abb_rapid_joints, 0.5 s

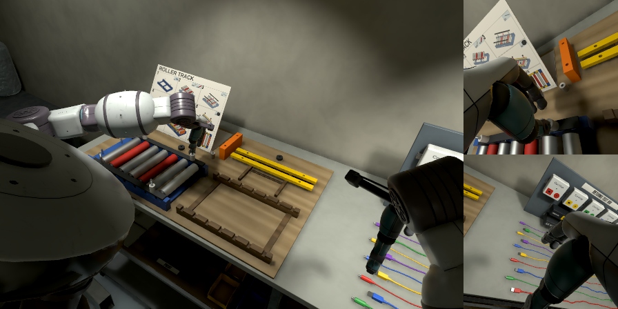R joints 105 59 -45 126 -111 102 -126, 634 -256 321, 0 0 -100, 100 0 0, 119, tips 21 -14 152, 30 130 154, 6 130 155. L joints 97 70 -63 113 46 -90 67, 719 468 136, -4 13 -99, -85 -52 -4, 22, tips 21 -37 153, 30 -79 155, 6 -79 154. Torso joints 413. Base. Camera 128 -288 795, 59 55 -59, 72 -70 6
T_ROB_R: MoveAbsJ [104.5,59.4,-45.1,125.7,-110.8,101.6,-125.8], vmax, fine, tool0;
T_ROB_R: g_MoveTo 119.0;
T_ROB_R: Set_thumb [21.3,-13.6,151.9];
T_ROB_R: Set_index [29.9,129.6,153.6];
T_ROB_R: Set_middle [5.8,130.2,154.5];
T_ROB_L: MoveAbsJ [96.8,70.4,-63.3,112.5,46.3,-90.3,66.5], vmax, fine, tool0;
T_ROB_L: g_MoveTo 21.8;
T_ROB_L: Set_thumb [20.7,-36.9,152.7];
T_ROB_L: Set_index [30.1,-79.2,154.5];
T_ROB_L: Set_middle [5.6,-79.0,154.1];
Set_torso [413.4];
Set_base [0.0,0.0,0.0];

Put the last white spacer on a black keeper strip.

T_ROB_R: MoveAbsJ [104.5,59.5,-45.1,125.7,-110.8,101.5,-125.8], vmax, fine, tool0;
T_ROB_R: Set_thumb [21.2,-13.5,151.9];
T_ROB_L: MoveAbsJ [93.5,64.3,-61.4,107.4,40.5,-92.2,87.3], vmax, fine, tool0;
T_ROB_L: g_MoveTo 23.6;
T_ROB_L: Set_thumb [20.8,-36.6,152.8];
T_ROB_L: Set_index [30.1,-80.0,154.5];
T_ROB_L: Set_middle [5.6,-80.2,154.1];
Set_base [-0.1,0.1,0.0];
